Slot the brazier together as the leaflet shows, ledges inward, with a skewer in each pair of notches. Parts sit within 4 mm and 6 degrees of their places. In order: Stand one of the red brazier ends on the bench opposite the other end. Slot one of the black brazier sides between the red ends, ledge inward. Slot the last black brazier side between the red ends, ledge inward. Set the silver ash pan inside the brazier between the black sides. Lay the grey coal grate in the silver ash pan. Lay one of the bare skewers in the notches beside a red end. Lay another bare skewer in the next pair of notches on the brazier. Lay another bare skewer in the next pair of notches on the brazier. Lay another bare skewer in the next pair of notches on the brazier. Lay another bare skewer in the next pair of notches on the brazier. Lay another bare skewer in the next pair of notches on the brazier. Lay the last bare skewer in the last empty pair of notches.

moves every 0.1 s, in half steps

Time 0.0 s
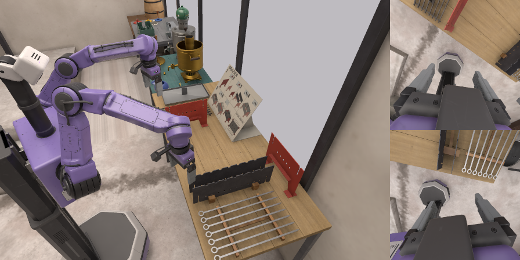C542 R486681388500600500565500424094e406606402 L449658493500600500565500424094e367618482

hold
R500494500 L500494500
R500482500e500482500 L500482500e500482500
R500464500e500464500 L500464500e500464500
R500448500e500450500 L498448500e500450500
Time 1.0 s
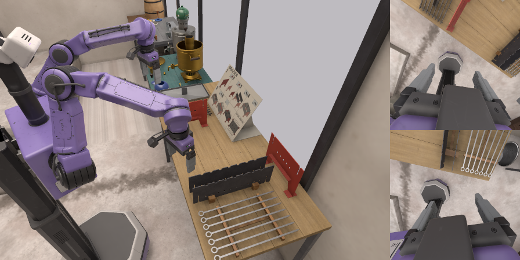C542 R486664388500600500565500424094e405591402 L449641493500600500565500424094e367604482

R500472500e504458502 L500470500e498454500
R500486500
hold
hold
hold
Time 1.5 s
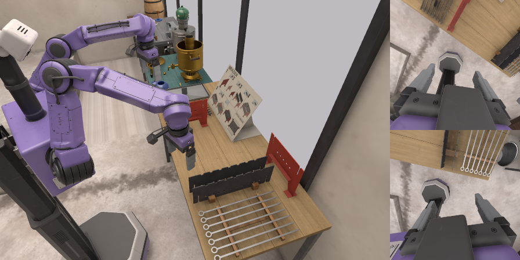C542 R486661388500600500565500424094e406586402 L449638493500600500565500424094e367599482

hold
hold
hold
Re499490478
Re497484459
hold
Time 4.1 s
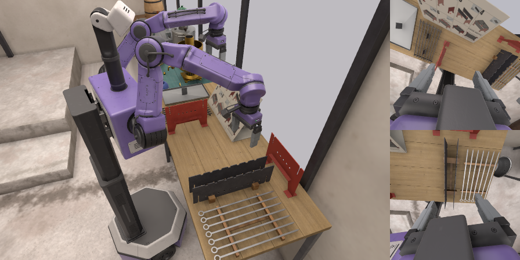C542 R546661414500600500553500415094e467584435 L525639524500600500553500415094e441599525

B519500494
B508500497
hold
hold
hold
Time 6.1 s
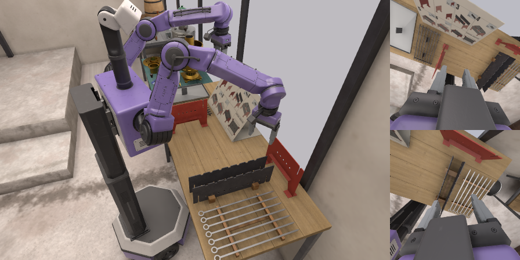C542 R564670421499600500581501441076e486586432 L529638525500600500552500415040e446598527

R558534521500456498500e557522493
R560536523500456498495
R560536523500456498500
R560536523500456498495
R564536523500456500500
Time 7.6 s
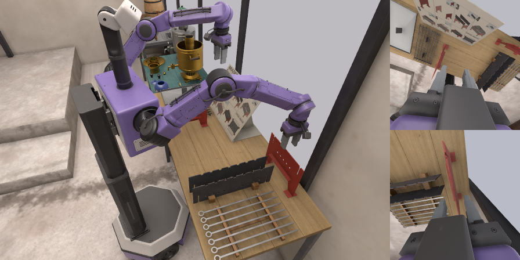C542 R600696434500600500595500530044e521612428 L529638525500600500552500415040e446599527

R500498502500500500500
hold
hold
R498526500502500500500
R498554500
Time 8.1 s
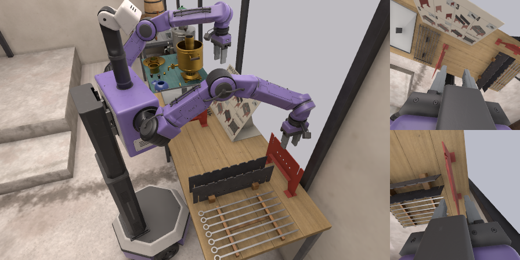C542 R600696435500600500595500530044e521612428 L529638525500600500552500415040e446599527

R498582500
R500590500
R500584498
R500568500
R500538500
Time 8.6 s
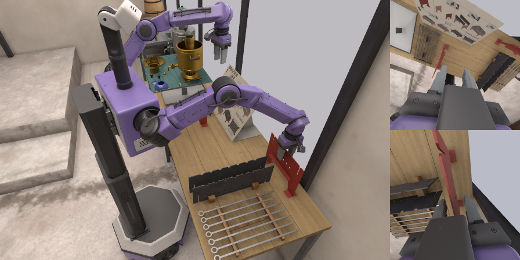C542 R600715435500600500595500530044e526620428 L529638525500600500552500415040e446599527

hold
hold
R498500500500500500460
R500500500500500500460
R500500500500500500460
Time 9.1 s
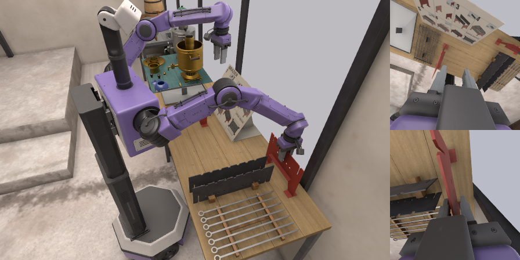C542 R600717435500600501595500530011e527621429 L529638525500600500552500415040e446599527

R500500500500500500489
hold
hold
R500478500
R500454500
R502422502e480464500
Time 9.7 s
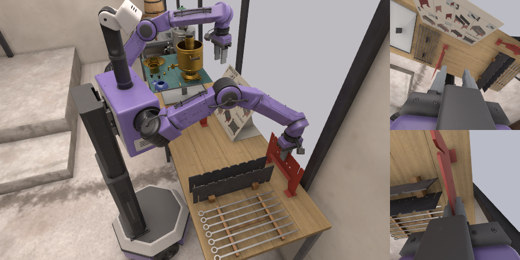C542 R600715434499600500595501530007e526620428 L530639525500600500552500415040e446599527

R498394502e476454499
R496384502
R496384502
R500392500
R502396500
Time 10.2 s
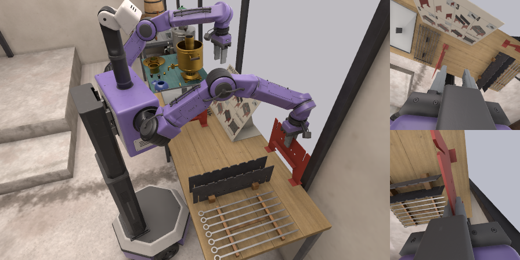C542 R600692435499600500595500530007e520611427 L529638525500600500552500415040e446599527

R500410500
R498428502
R496454502
hold
hold
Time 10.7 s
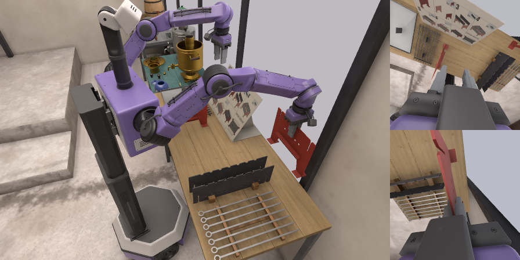C542 R600679434500600501595500530007e518607425 L529638525500600500552500415040e446598527

hold
hold
hold
R496490502
R496490502
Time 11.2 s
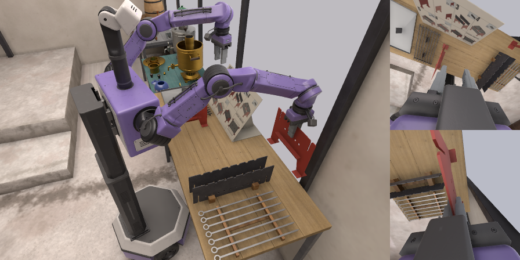C542 R600679434500600501595500530007e518607425 L529638525500600500552500415040e446598527

R494488503
hold
hold
hold
hold
hold
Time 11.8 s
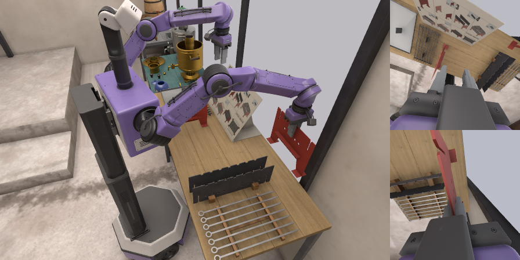C542 R600679435500600501595500530007e518607426 L529639525500600500552500415040e446598527

B497500494
B489500480
R493490495 L494496497 B478501462
B470501447
R486486484 L488492484 B467502441
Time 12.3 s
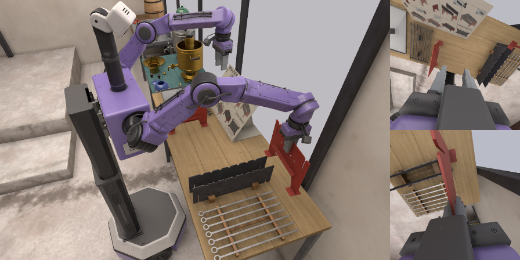C542 R587679408500600500598500519007e507606412 L528639506500600500541500409040e446599520

R491486491 B468502443
B473501453
R503492512 L501502512 B482501471
hold
R506494517 L502502514
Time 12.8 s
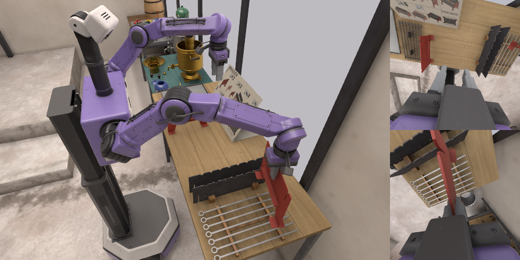C542 R569679382500600501600500506007e488606393 L523638486500600500530500405040e444599509

hold
R500494504 L500500504
hold
hold
hold
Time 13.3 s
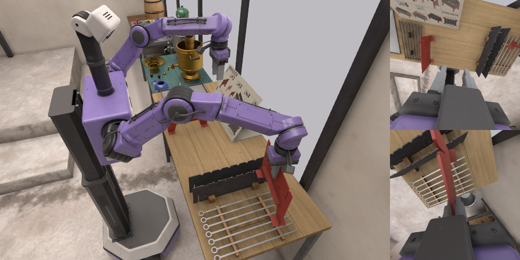C542 R570679383500600501600500506007e489606394 L524638487500600500530500405040e444598509

hold
hold
hold
hold
R494488501500502500500
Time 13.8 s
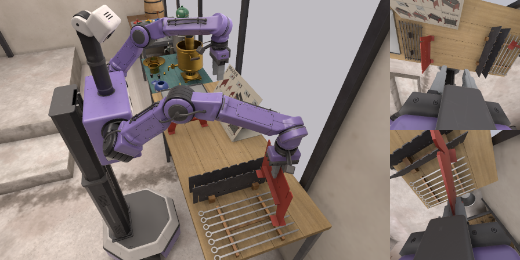C542 R570679383500600501600500506007e489606394 L524638487500600500530500405040e444598509

R486480513500510500500
R474472529500520500500
R450470553500530500500
R429474572500536500500
R420480581500540500500
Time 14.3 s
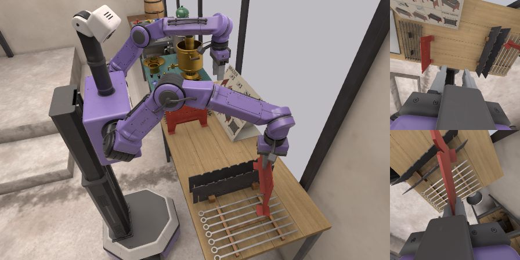C542 R561676393500600501599500485007e482599399 L524638487500600500530500405040e444599509

R422486580498542500500
R427490574498542500500e440466566
R427494574500542500500e438474565
R422492580500540502500e434478565
R418492583500540502500
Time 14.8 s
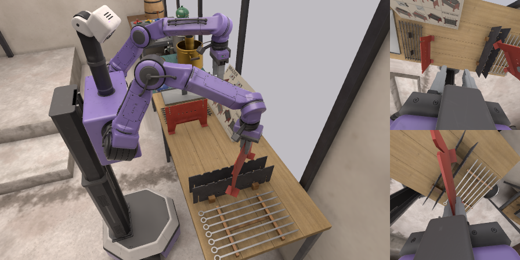C542 R544675411500600500588500452007e466591414 L524639487500600500530500405040e444599509

R425490576500540500500
R436492563500540500500e447486526
R443492556500542500500e455484505
R445494558500542502500e456482495
R438498563500540500500e454484495
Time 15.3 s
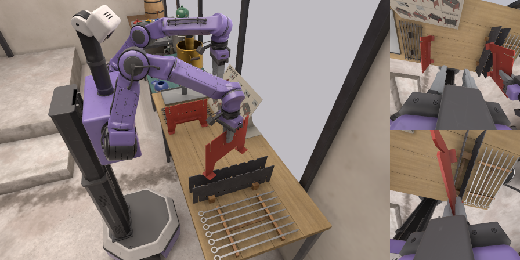C542 R530675426500600499565499424007e453587421 L524638487500600500530500405040e444598509

R434502569500540500500e457486493
R431524571500538500500e469490490
R436550567502534500500e491494487
R445580556502528502500e520500486
R455596545502522502500e544508487
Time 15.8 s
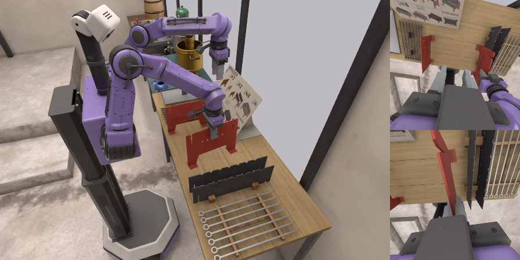C542 R516687441501600499541499409007e448585420 L523638487500600500530500405040e444598509

R461606538502518502500e563516491
R466606534502516502500e570524500
R473592527500512502500e563528511
R480570518500510502500e546528519
R489538509e524518515
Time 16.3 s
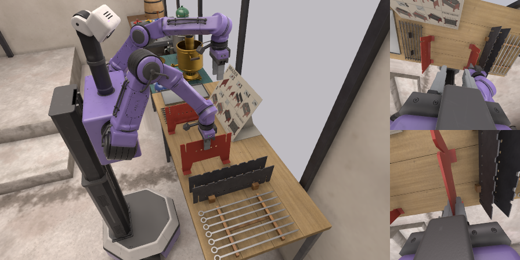C542 R510710447501600499530499405007e461590422 L524638487500600500530500405040e444598509

Re509508505
hold
hold
hold
hold
R500494498
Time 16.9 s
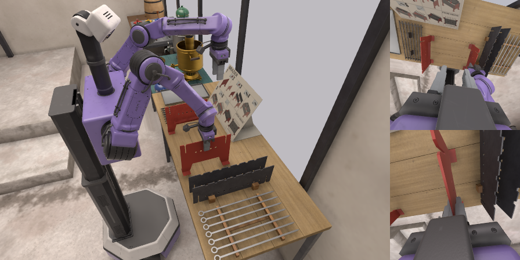C542 R510711447500600500530499405007e462591422 L524638487500600500530500405040e444598509

hold
hold
R498494500
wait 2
R500500500
R500506500502500500500
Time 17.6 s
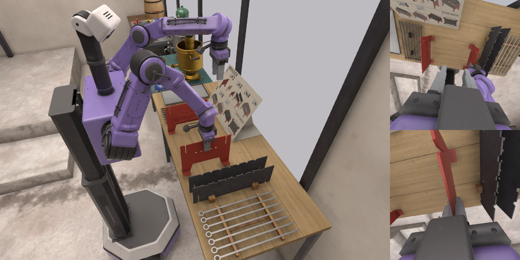C542 R510712447500600500530500405007e463592423 L524638487500600500530500405040e444598509

R500512500
R498514500
R498514500
R498512500
R498504500
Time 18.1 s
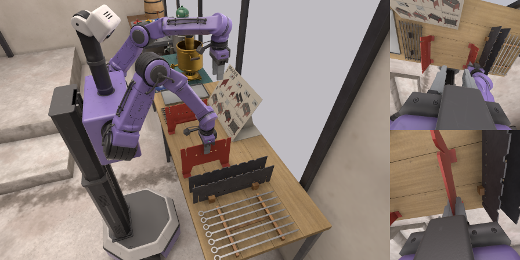C542 R510717447500600500530500405007e466594423 L524638487500600500530500405040e444598509

R498498500
hold
hold
R498500500500500500537
hold
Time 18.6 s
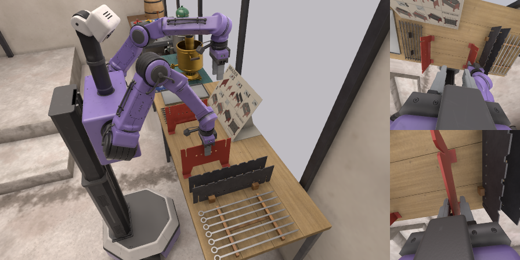C542 R510717447501600501530500405040e466594424 L524638487500600500530500405040e444598509

hold
R498502500
hold
hold
hold
hold
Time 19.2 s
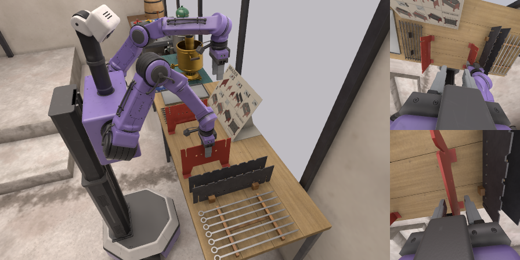C542 R510718447500600500530500405044e467594424 L523638487500600500530500405040e444598509

hold
R500476500 L497514522
R500452500 L494528548
R500432500 L489546579
R498428500 L487556597
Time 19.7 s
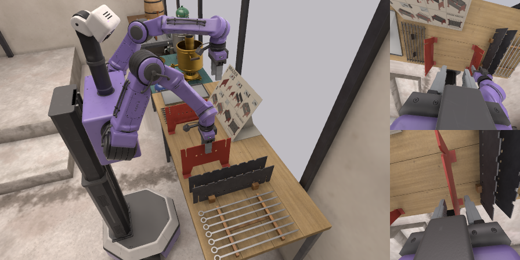C542 R510709447501600501530500405044e462591421 L522644497500600500530500405040e441596514

R502426498 L486562607
R511430491500500502496 L485564609
R535446472 L484564607
R558470450500500500496 L482564607
R574504438 L480564606e481504562
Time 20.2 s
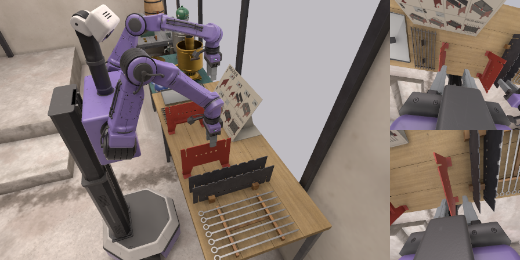C542 R517696441500600501530501405036e458587414 L518660523500600500530500405040e436593528

R580534433498500500496 L478564606e482508564
R580558435 L474564606500502500500
R574570438 L472564605
R558568450 L470564603
R543556463 L468564603
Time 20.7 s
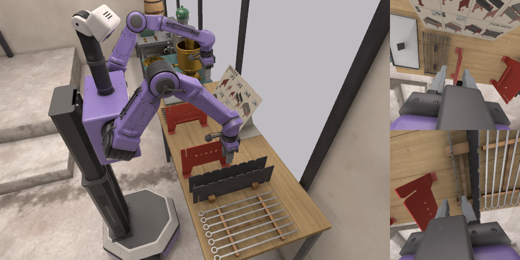C542 R534710427499600500530500405032e475595410 L512675548500600499529499404040e432596542

R522534480 L464564603
R509514493500500498497 L460564602
L460564602e481528556
L458564602e481532556
L456564600e480532554
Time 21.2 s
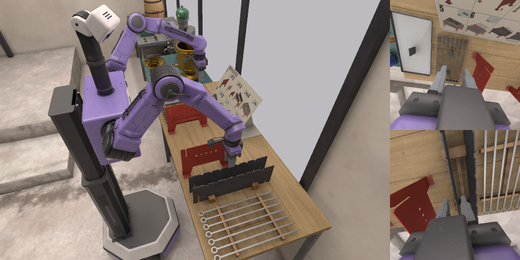C542 R536712425500600500530500405029e479598409 L503691572500600499529499404040e428602556

L455564597e480532550
L455562597e480534548
L453564597e481538546
L449564597e479540546
L447564595502502500500e479542544
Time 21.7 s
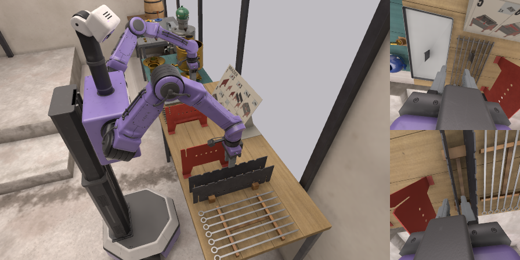C542 R536712425500600500530500405029e479598409 L492706595500600499529499404040e423611567

L445564594e477544542
L443564592e477548540
L443566590
L446568584
L456564565
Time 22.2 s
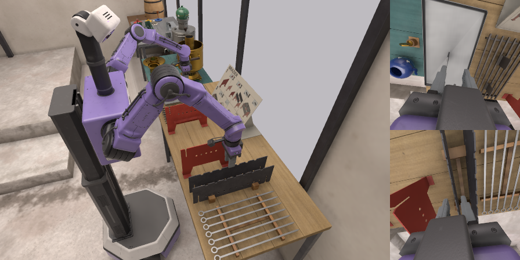C542 R536712425500600500530500405029e479598409 L479722616500600500528500404040e418622577

L471554543
L488532521
hold
L500500500
hold
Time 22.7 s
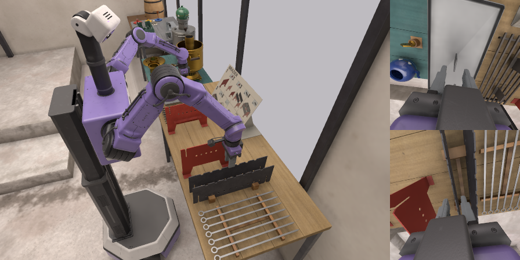C542 R536713425500600500530500405029e479598409 L476727620500600500528500404040e418627579

hold
hold
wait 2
R502500500
hold
hold
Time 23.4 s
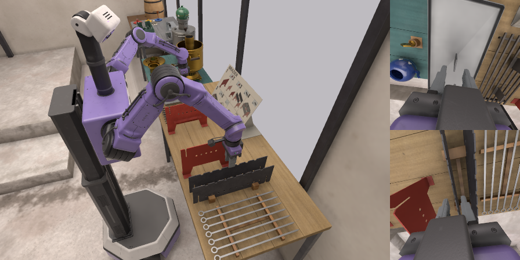C542 R536712425500600500530500405029e479598409 L476727620500600500528500404040e418627579

hold
R500522500
R500544500
R500568500
R500580500
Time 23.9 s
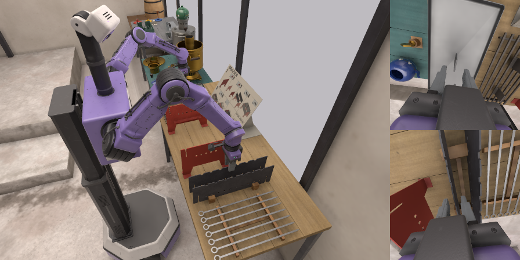C542 R536721425500600500530500405029e482602410 L476727620500600500528500404040e418627579

R500588500
R500586498
R500572498
R500554500
R500530500
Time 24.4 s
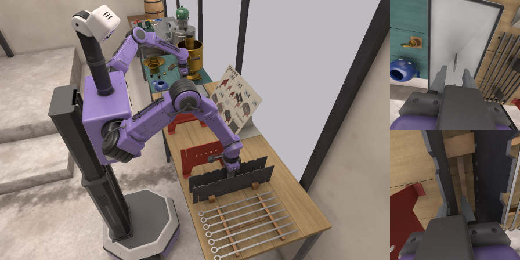C542 R536739425500600500530500405029e491613413 L476727620500600500528500404040e418627579

R498512500
hold
R498500500500500500471
hold
R500500500
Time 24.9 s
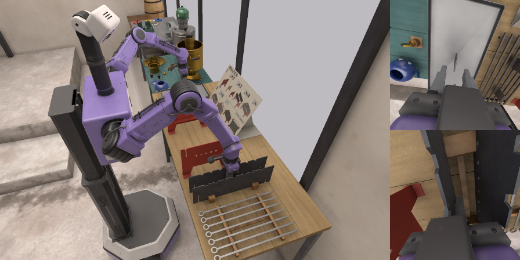C542 R536739425500600500530500405007e492614413 L476727620500600500528500404040e418627579

hold
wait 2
R500476498
R500450500
R502424502
R498408502
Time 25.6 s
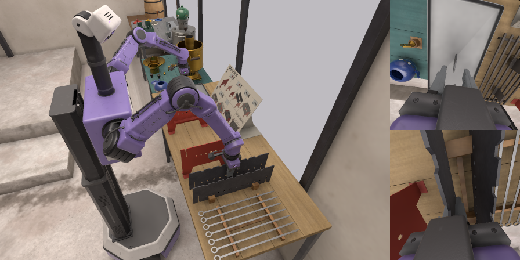C542 R536731425499600500530500405007e489609412 L476727620500600500528500404040e418627579

R497404508500496498500
R496404516500490498500
R495396530500480500500
R491386541500474500500
R490376549500468498500
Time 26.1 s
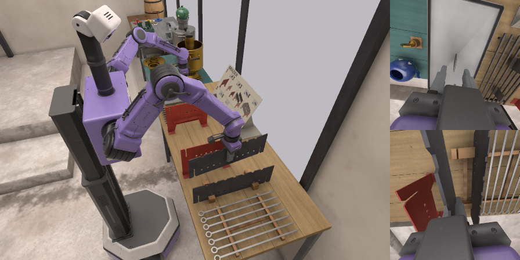C542 R535708431499600500543500410007e478597410 L476727620500600500528500404040e418627579

R488374555500466498500
R487374557502466498500
R489382557502468498500
R489410559502464498500
R489440561500460498500
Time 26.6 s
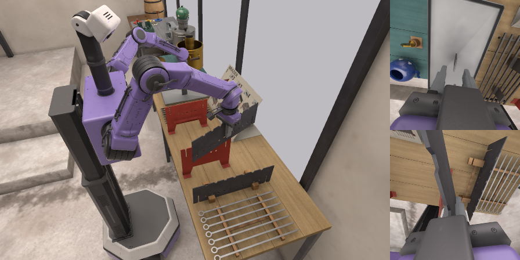C542 R532684444500600500567500426007e467590408 L476727620500600500528500404040e418627579

R487470563500456500500
R487484561500456500500
R486492565502458500500
R484492569502458498500
R482492570502458498500
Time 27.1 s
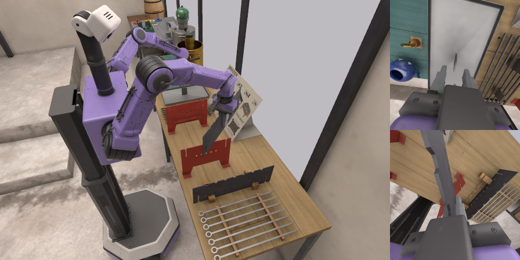C542 R529682460500600500589500454007e469592411 L476727620500600500528500404040e418627579

R482492568500458498500
R484492567500458500500 L498500500
R484494569500458500500
R484494571502458500500
R484494571502458500500
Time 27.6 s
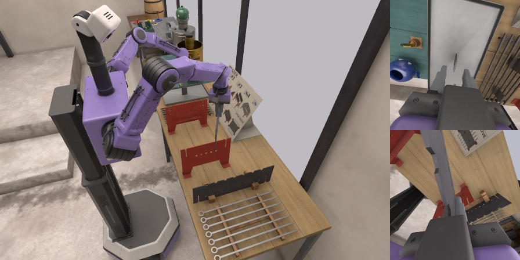C542 R525682476500600499599500489007e472596418 L476727620500600500528500404040e418627579

R484492569502458500500
R484492567502458498500
R482496564502460498500
R483502560500462500500
R486518549500468500500
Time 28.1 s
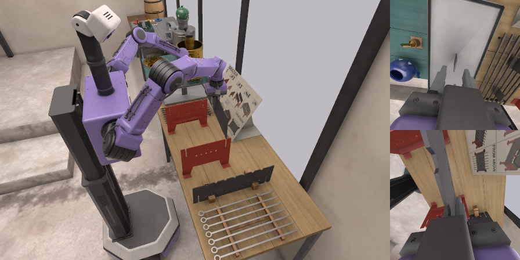C542 R522683491500600499597500523007e476602426 L476727620500600500528500404040e418627579

R492530533502478500500
R496526518502490500500
R498508504
hold
hold
